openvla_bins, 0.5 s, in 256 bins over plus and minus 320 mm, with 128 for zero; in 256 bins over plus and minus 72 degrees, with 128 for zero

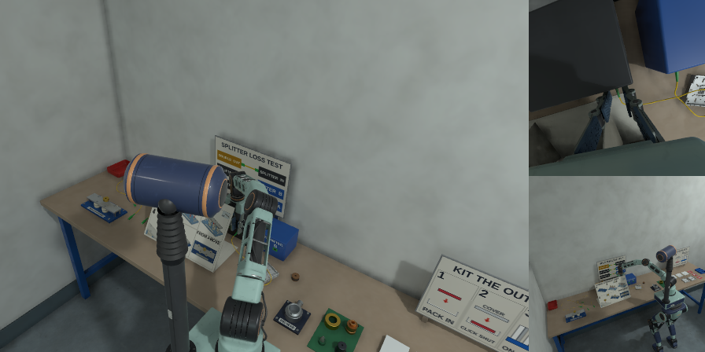R -132 247 1649, -7 83 55, 83 36 -44, 26. Base. Camera 1977, 8 -85 -53

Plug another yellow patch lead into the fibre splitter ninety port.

129 103 110 121 169 156 48 128 128 128
